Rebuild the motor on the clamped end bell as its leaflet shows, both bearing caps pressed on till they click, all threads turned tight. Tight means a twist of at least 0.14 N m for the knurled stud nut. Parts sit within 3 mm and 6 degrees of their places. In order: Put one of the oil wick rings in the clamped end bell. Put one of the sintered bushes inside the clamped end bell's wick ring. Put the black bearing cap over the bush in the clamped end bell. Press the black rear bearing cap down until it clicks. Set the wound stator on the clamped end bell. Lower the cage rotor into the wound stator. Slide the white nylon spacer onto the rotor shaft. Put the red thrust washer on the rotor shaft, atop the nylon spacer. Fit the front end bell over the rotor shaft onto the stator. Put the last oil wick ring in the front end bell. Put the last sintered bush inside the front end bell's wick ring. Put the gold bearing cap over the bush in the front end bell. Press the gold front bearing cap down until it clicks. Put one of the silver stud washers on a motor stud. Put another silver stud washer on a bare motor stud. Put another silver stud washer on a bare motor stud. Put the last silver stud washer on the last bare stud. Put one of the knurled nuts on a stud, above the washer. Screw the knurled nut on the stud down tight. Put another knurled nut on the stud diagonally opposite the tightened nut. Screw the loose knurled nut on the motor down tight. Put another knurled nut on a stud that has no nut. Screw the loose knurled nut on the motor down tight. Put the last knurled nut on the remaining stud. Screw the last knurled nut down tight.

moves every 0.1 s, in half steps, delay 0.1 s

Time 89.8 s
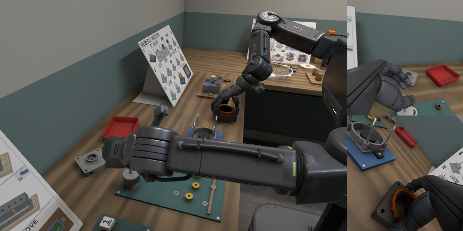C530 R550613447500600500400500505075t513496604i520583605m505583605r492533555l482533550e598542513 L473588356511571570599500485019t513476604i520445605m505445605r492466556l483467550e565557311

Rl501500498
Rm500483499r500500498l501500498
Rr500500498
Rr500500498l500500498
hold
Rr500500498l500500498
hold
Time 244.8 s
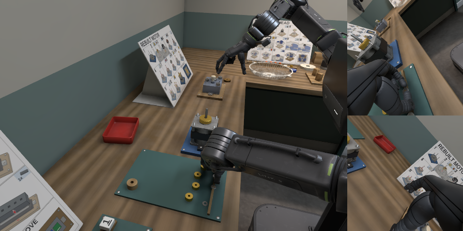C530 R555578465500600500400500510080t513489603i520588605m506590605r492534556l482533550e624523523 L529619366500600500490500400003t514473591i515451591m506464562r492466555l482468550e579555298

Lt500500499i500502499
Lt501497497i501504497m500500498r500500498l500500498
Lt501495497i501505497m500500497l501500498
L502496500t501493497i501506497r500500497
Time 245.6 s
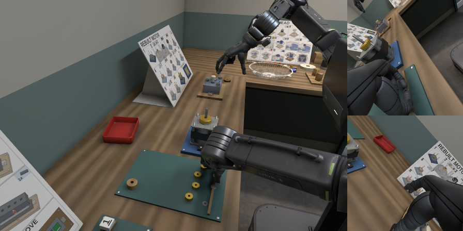C530 R555578465500600500400500510080t513489603i520588605m506590605r492534556l482533550e624523523 L529617366500600500490500400003t515473590i515452592m506464557r492466552l483467547e580555298

hold
Li501506496m500500498r500500498l500500498
hold
Lm500499498r500499498l500499498
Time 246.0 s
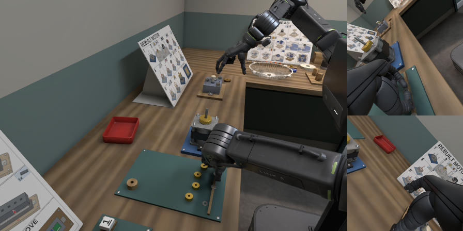C530 R555578465500600500400500510080t513489603i520588605m506590605r492534556l482533550e624523523 L529616366500600500490500400003t515473590i515452592m506464555r492466550l482467545e580555297

hold
L502492502
L500484502
L499472508500498500500r500499499l500499500
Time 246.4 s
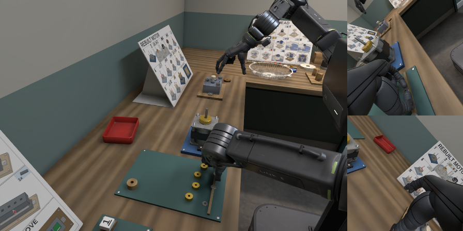C530 R555578465500600500400500510080t513489603i520588605m506590605r492534556l482533550e624523523 L529616366500600500490500400004t515473590i515452592m506463553r492466548l482466543e580555297

L497462514500492500500
L493452527498480500500e495478506
L487444543500468500500
L481442560500460500500
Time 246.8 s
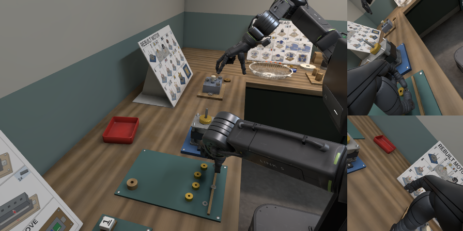C530 R555578465500600500400500510080t513489603i520588605m506590605r492534556l482533550e624523523 L528608369500600500500500400004t515473590i515452592m506463553r492465548l482465543e580552298

L476446572500456500500
L474452578500454500500
L473456582502452502500
L471458581502452502500
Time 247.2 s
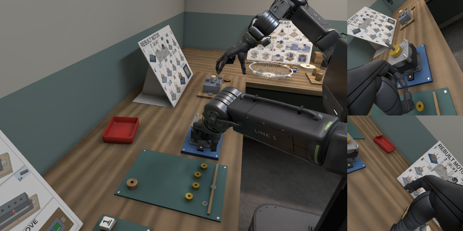C530 R555578465500600500400500510080t513489603i520588605m506590605r492534556l482533550e624523523 L524601380501600499522499402004t515473590i515452592m506463553r492465548l482465543e576548301

L473460584502452502500
L473464582502452502500
L474472578502452502500
L477484568502458502500
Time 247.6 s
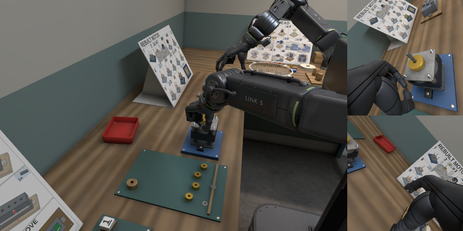C530 R555578465500600500400500510080t513489603i520588605m506590605r492534556l482533550e624523523 L519595393500600499547499412004t515473590i515452592m506463553r492465548l482465543e570540309

L482498552502468502500
L490510535500480502500
L496516520500488500500
L499514510
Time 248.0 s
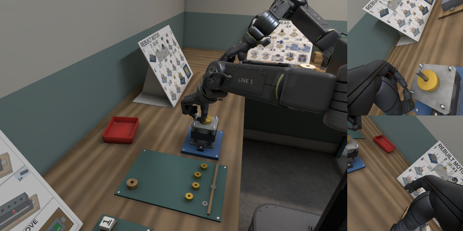C530 R555578465500600500400500510080t513489603i520588605m506590605r492534556l482533550e624523523 L516595401500600500562500422004t515473590i515452592m506463553r492465548l482465543e565535318

hold
hold
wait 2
L502502498
L502506498
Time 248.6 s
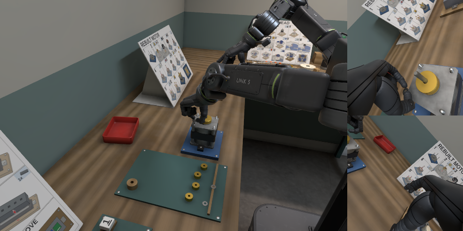C530 R555578465500600500400500510080t513489603i520588605m506590605r492534556l482533550e624523523 L516597402500600500563500423004t515473590i515452592m506463553r492465548l482465543e564535319

L502508498
L502508498
L502504500
hold
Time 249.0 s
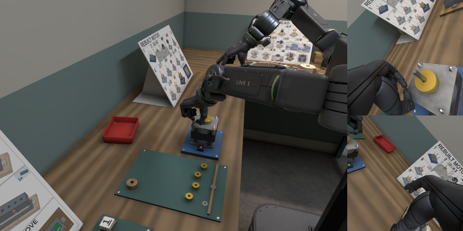C530 R555578465500600500400500510080t513489603i520588605m506590605r492534556l482533550e624523523 L515598402500600500563500423004t515473590i515452592m506463553r492465548l482465543e564536319

L502500502
hold
L500500500
L500500498
L502502498
hold
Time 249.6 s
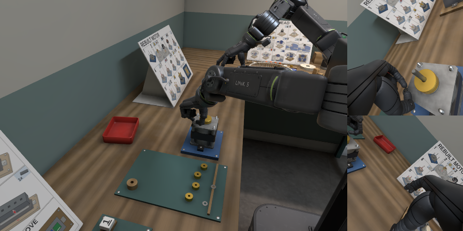C530 R555578465500600500400500510080t513489603i520588605m506590605r492534556l482533550e624523523 L515598402500600500563500423004t515473590i515452592m506463553r492465548l482465543e563536320

hold
hold
L502502500
L502504500
L502506500t500494498r499499499l500500499
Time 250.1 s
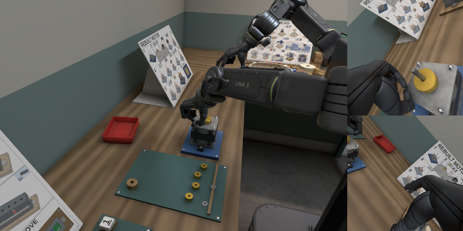C530 R555578465500600500400500510080t513489603i520588605m506590605r492534556l482533550e624523523 L515599402500600500563500423004t515473590i515452592m506463553r492465548l482465543e563536320

L502506500t500495498i501505497
Lt500498499i500502499r500500499l500499500
Lt500501500i500499500r501501501l500500501
Li500498500
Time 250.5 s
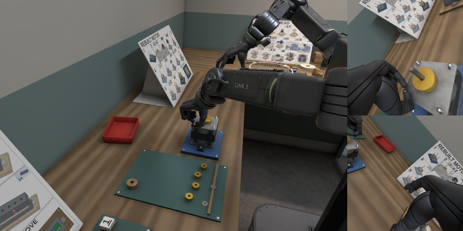C530 R555578465500600500400500510080t513489603i520588605m506590605r492534556l482533550e624523523 L515600402500600500563500423004t514474591i515452591m506463553r491464547l482465543e563536320

Lt500502500i499497500
Lt500505500i499493500m500501503r500500502l500500501
Lt500503500m500501506l501502503
Lm500501507r499501505l500501503
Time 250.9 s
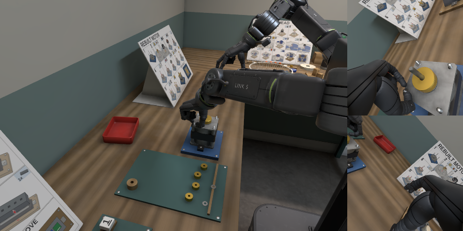C530 R555578465500600500400500510080t513489603i520588605m506590605r492534556l482533550e624523523 L515600402500600500563500423007t514476591i515449591m506463553r492465548l481465544e563536320

Li500498500l501502503
Lm499500504r500500502l501501502
Lr500500502l501501502
hold
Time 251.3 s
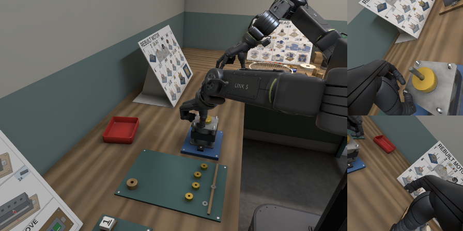C530 R555578465500600500400500510080t513489603i520588605m506590605r492534556l482533550e624523523 L515600402500600500563500423011t514477591i515444591m505464561r492466553l482467547e563536320

Lr500501502
Lr500500502l500500501
Ll500500501
L502492498
L505480494l500500501
L506470481500506500500t500501500i500499500
L512468461500518500500
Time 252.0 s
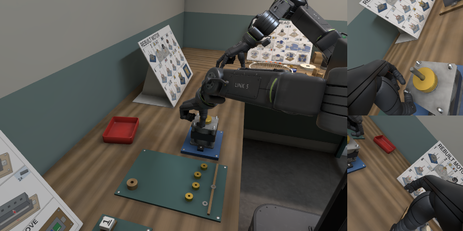C530 R555578465500600500400500510080t513489603i520588605m506590605r492534556l482533550e624523523 L515598402500600500563500423011t514477591i515444591m505464562r492466555l482468550e564536318

L517482431500530500500
L523504402500540500500
L527524380500544500500
L530536368500546500500
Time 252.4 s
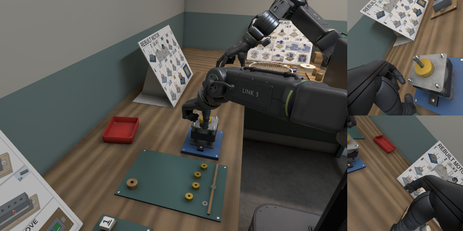C530 R555578465500600500400500510080t513489603i520588605m506590605r492534556l482533550e624523523 L517596393500600500552500415012t514478591i515443592m505464562r492466556l482468550e569540311

L530544367500548500500
L532550367500548500500
L529552378500548500500
L525552400500548498500
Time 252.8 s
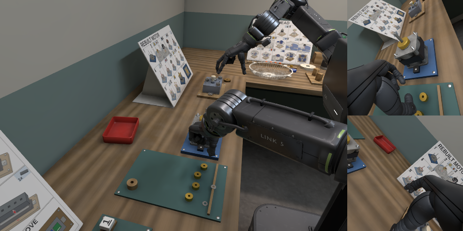C530 R555578465500600500400500510080t513489603i520588605m506590605r492534556l482533550e624523523 L522602371499600500528500404012t514478591i515443592m505464562r492466556l482468550e580551298

L518550429498550498500e509508495
L511546457498550498500
L506534479498540500500
hold
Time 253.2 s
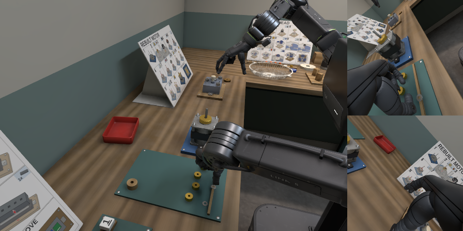C530 R555578465500600500400500510080t513489603i520588605m506590605r492534556l482533550e624523523 L525612357500600501497501400012t514478591i515443592m505464562r492466556l482468550e583554296

hold
L502500498500504500500
L502500500
hold
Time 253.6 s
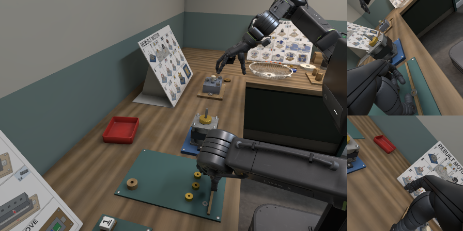C530 R555578465500600500400500510080t513489603i520588605m506590605r492534556l482533550e624523523 L525613356500600500490500400012t514478591i515443592m505464562r492466556l482468550e582554296

hold
L506508501
L510516499
L510522499
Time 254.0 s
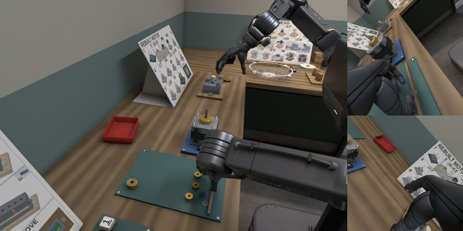C530 R555578465500600500400500510080t513489603i520588605m506590605r492534556l482533550e624523523 L525614356500600500490500401012t514478591i515443592m505464562r492466556l482468550e582555296

L508522501
L506518503
L504514502
L504508500
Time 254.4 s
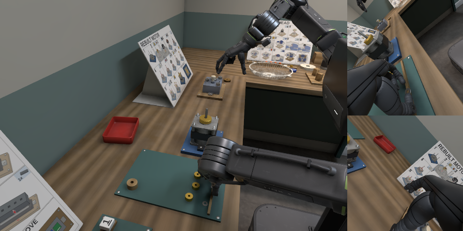C530 R555578465500600500400500510080t513489603i520588605m506590605r492534556l482533550e624523523 L526618356500600500490500401012t514478591i515443592m505464562r492466556l482468550e582556296

L502504500
hold
hold
Lt500497500i500502500
L502500500498500500500t500495500i500504500
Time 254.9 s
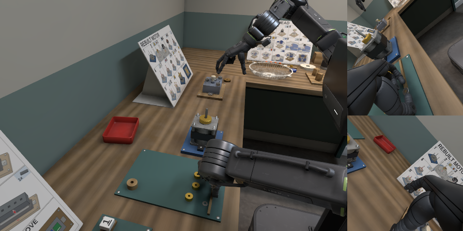C530 R555578465500600500400500510080t513489603i520588605m506590605r492534556l482533550e624523523 L526619356500600500490500401012t514478590i515443591m505464562r492466556l482468550e582556296

hold
Li500504501
Li500504501
Lt500499500i500504501
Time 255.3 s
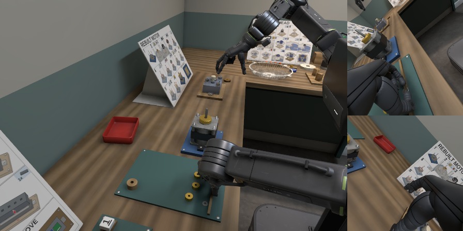C530 R555578465500600500400500510080t513489603i520588605m506590605r492534556l482533550e624523523 L526619356500600500490500401005t514473590i515448592m505464562r492466556l482468550e582556296

Lt500498500i500505500
Lt500498500i500505500
Lt500497500i500505500
Lt500500499i500501499
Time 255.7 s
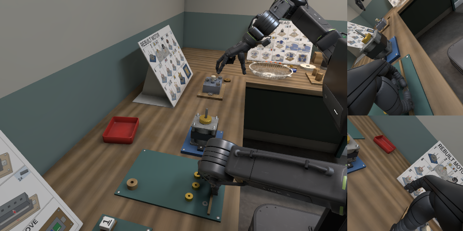C530 R555578465500600500400500510080t513489603i520588605m506590605r492534556l482533550e624523523 L527619356500600500490500401002t514472591i515451592m505464562r492466556l482468550e582556296

Lt501497498i501503498m500500499r500500499l500499499
Lt501495496i501506496m500500497r500500497l501500498
L502500500
L502496500t501494497m500500497l501500498
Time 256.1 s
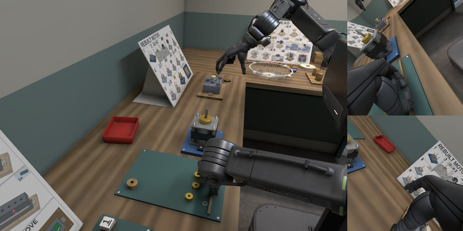C530 R555578465500600500400500510080t513489603i520588605m506590605r492534556l482533550e624523523 L526619356500600500490500401003t515473590i515451591m505464560r492466554l482467549e582556296

L502492500i501506498m500500497r500500498l500500498
L502486500r500500498l500500498
L502482500m501500497r500500498l500500498
L504484502
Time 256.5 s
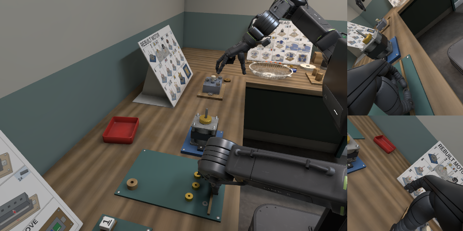C530 R554578465500600500400500510080t513489603i520588605m506590605r492534556l482533550e624523523 L526618356500600500490500401003t515473590i515452592m505464557r492466551l483467546e582556296

Lm500500498r500500498l500499498
hold
L502498500m500499498r500500498
hold
hold
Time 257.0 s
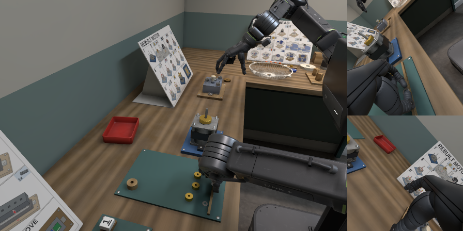C530 R555578465500600500400500510080t513489603i520588605m506590605r492534556l482533550e624523523 L527616356500600500490500401003t515473590i515452592m505463554r492466549l482466544e583555296

L503488506t500494498m500499499r500499499l500499499
L505478513500498500500
L507466529
L507458543500496502500
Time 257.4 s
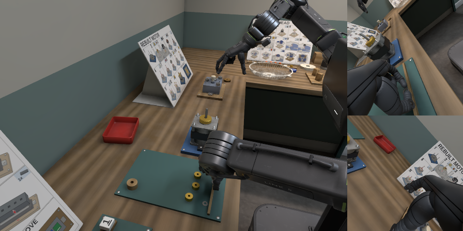C530 R555578465500600500400500510080t513489603i520588605m506590605r492534556l482533550e624523523 L527614357500600500490500400003t514473591i515452592m506462552r492465548l482466543e583555296

L511450568500494502500i501506496r499499499
L515444586
L518442598502494500500e465466530
L519440605502494500500
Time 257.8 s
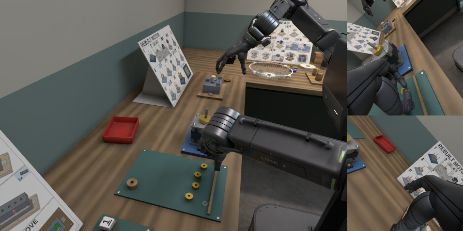C530 R555578465500600500400500510080t513489603i520588605m506590605r492534556l482533550e624523523 L528605370500600499494499400004t514473591i515452591m506462552r491464547l482465543e579552299

L519440605502494500500
L519440605500494500500
L519442605500494500500
L519442607502494500500e455450560
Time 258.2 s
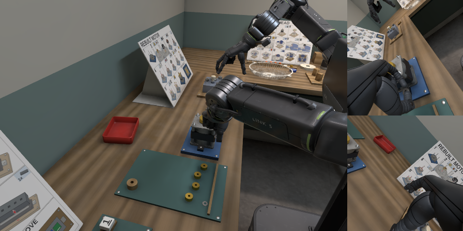C530 R555578465500600500400500510080t513489603i520588605m506590605r492534556l482533550e624523523 L531596387500600499497499400004t514473591i515452591m506462552r491464547l482465543e572545306

L520446609502494500500
L521454607502494500500
L518482596502494500500
L515512582
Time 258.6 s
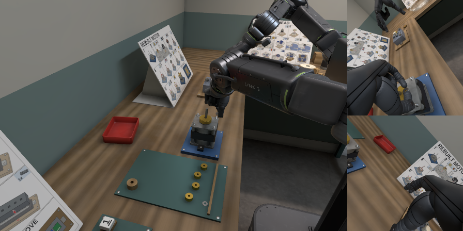C530 R555578465500600500400500510080t513489603i520588605m506590605r492534556l482533550e624523523 L534589403500600499500499400004t514473591i515452591m506462552r491464547l482465543e567538314

L510534557502496500500t501493496i501505498
L507542533e481502530
L504540515
L504532504
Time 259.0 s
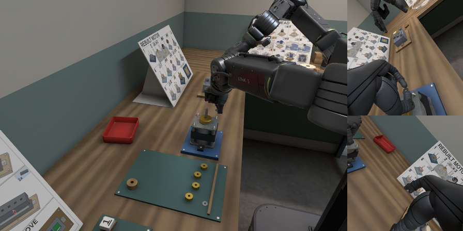C530 R555578465500600500400500510080t513489603i520588605m506590605r492534556l482533550e624523523 L535594413500600500502500400003t515473590i515452592m506462552r491464547l482465543e561536322

hold
hold
hold
L502500498
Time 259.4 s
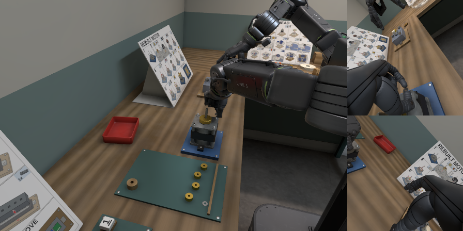C530 R555578465500600500400500510080t513489603i520588605m506590605r492534556l482533550e624523523 L535597413500600500502500400003t515473590i515452592m506462552r491464547l482465543e561537322

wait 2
L502502500
L502506500
L502506498
L502506498
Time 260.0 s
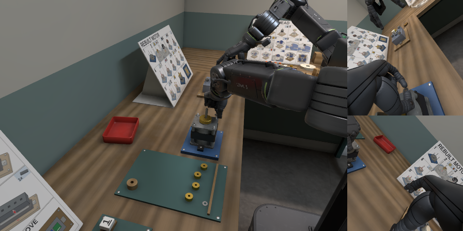C530 R555578465500600500400500510080t513489603i520588605m506590605r492534556l482533550e624523523 L535598413500600500502500400003t515473590i515452592m506462552r491464547l482465543e561538322

L502504498
hold
L502502500
L502500502
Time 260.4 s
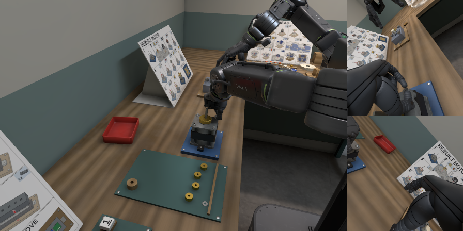C530 R555578465500600500400500510080t513489603i520588605m506590605r492534556l482533550e624523523 L535598412500600500502500400003t515473590i515452592m506462552r491464547l482465543e561538322

hold
L500500500
hold
L502502498
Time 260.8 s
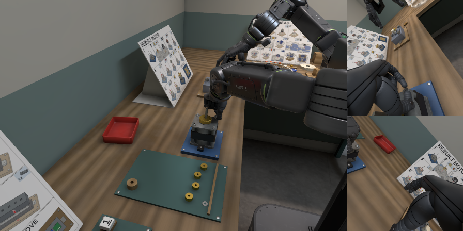C530 R555578465500600500400500510080t513489603i520588605m506590605r492534556l482533550e624523523 L535599413500600500502500400003t515473590i515452592m506462552r491464547l482465543e561538323

hold
hold
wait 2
L502500500
L502504500
